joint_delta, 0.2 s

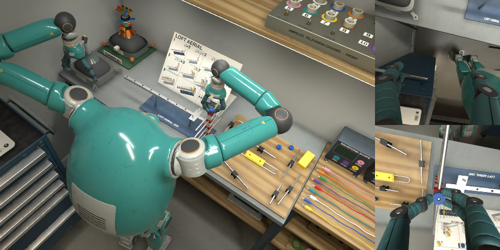R joints 97 66 -67 116 101 -92 -21, 410 -166 215, -1 0 -100, -5 100 0, 15, tips 0 -16 144, 12 15 146, -12 17 146. L joints 93 130 -51 135 -50 100 -55, 215 377 333, 0 0 -100, 0 -100 0, 126, tips 0 75 145, 12 -74 147, -12 -74 147. Torso joints 466. Base. Camera -432 -409 1186, 57 24 -78, 46 -89 6

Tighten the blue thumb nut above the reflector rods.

R523508477503509515773485t500522489i500484493m500481492 L502501503499502502500500 T499
